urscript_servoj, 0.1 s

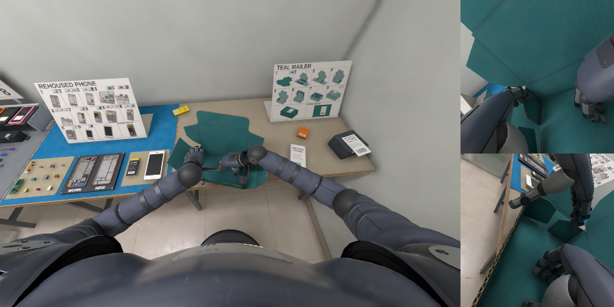R joints 32 24 -63 94 48 -52 -16, 445 12 839, 1 1 -100, 35 94 1, 39, tips 15 20 124, 21 74 125, 4 75 125, -12 76 122, -27 78 109. L joints 13 32 -51 119 -9 -82 67, 445 135 886, 10 2 -99, -98 -16 -11, 96, tips 15 30 112, 21 -123 113, 3 -124 114, -13 -124 110, -29 -120 90. Torso joints 810. Base. Head 1 57. Camera 118 1 1508, 54 1 -84, 2 -100 0
servoj([0.5571, 0.4230, -1.0952, 1.6377, 0.8419, -0.9162, -0.2775]) # right
rq_move(151) # right
set_thumb([0.015, 0.020, 0.124]) # right
set_index([0.021, 0.074, 0.125]) # right
set_middle([0.004, 0.075, 0.125]) # right
set_ring([-0.012, 0.076, 0.122]) # right
set_little([-0.027, 0.078, 0.109]) # right
servoj([0.2347, 0.5570, -0.8981, 2.0702, -0.1522, -1.4349, 1.1623]) # left
rq_move(0) # left
set_thumb([0.015, 0.030, 0.112]) # left
set_index([0.021, -0.123, 0.113]) # left
set_middle([0.003, -0.124, 0.114]) # left
set_ring([-0.013, -0.124, 0.110]) # left
set_little([-0.029, -0.120, 0.090]) # left
set_torso([0.810])
set_base([0.000, 0.000, 0.0000])
set_head([0.0186, 0.9998])

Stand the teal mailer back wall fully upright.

servoj([0.5570, 0.4228, -1.0957, 1.6298, 0.8472, -0.9118, -0.2846]) # right
rq_move(149) # right
set_middle([0.004, 0.074, 0.126]) # right
set_little([-0.027, 0.077, 0.109]) # right
servoj([0.2311, 0.4975, -0.9015, 2.0276, -0.2127, -1.4816, 1.2090]) # left
set_middle([0.004, -0.121, 0.116]) # left
set_head([0.0157, 0.9983])
